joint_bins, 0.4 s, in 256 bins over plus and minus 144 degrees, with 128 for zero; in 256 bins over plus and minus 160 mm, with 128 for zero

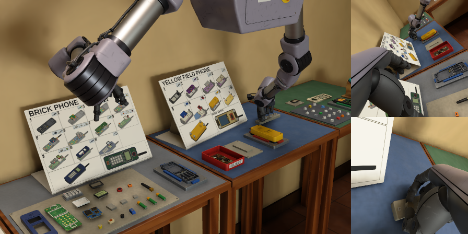R joints 2 21 46 -16 -23 62, 386 -543 11, 0 0 -100, 71 -70 0, 1, tips 15 35 108, 22 58 110, 5 43 68, -11 40 60, -27 38 55. L joints -18 53 125 90 -68 -58, 320 281 293, 0 -17 -98, -18 97 -17, 96, tips 15 12 123, 26 -105 124, 5 -106 125, -16 -106 122, -40 -102 103. Torso joints 736. Base. Camera -832 924 767, 73 -58 -36, -63 -78 -3

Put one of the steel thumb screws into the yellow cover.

122 130 142 133 119 125 0 128 128 128 128 127 127 128 128 126 128 129 126 128 129 126 128 128 128 128 128 128 255 128 128 128 128 128 128 128 128 128 128 128 128 128 128 128 128 128 128 128
